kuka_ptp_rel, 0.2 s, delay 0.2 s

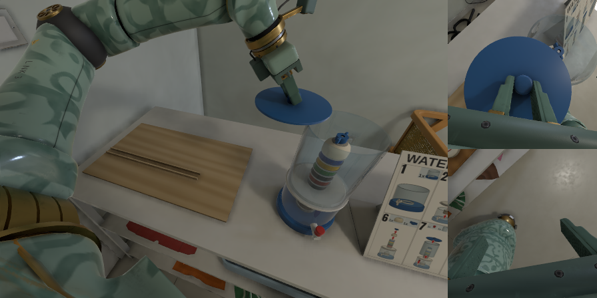R joints 20 79 -54 121 76 -73 74, 296 -385 737, 0 0 -100, -13 -99 0, 110. L joints 123 49 -93 104 -99 79 -11, 544 152 1154, 39 -41 -82, -73 -69 0, 26. Torso joints 295. Base. Head 36 42. Camera 150 50 1336, 60 44 -67, 59 -81 0

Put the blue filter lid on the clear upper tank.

R: PTP_REL {A1 0.07, A2 0.26, A3 0.08, A4 0.31, A5 0.14, A6 -0.06, A7 0.13}
L: PTP_REL {A1 0.75, A2 -5.88, A3 -1.21, A4 -2.28, A5 -0.16, A6 -1.96, A7 4.36}
L: GRIP(1.3)
SET_torso({t1 -1.6})
